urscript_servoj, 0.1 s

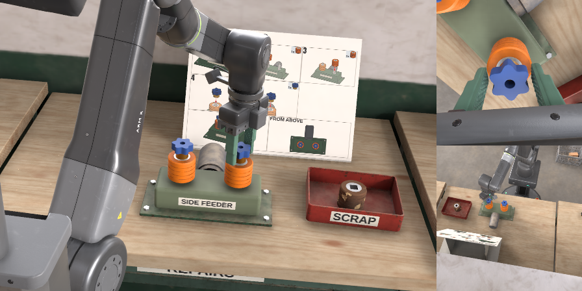R joints 16 35 85 0 60 -76, 517 -201 139, 0 0 -100, 86 -50 0, 51. Torso joints 443. Base. Camera -588 -251 833, 85 7 -52, 12 -99 6
servoj([0.2835, 0.6110, 1.4758, -0.0010, 1.0540, -1.3281])
rq_move(137)
set_torso([0.443])
set_base([0.000, 0.000, 0.0000])

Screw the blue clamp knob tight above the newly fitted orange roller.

servoj([0.2842, 0.6107, 1.4757, -0.0006, 1.0558, -1.8255])
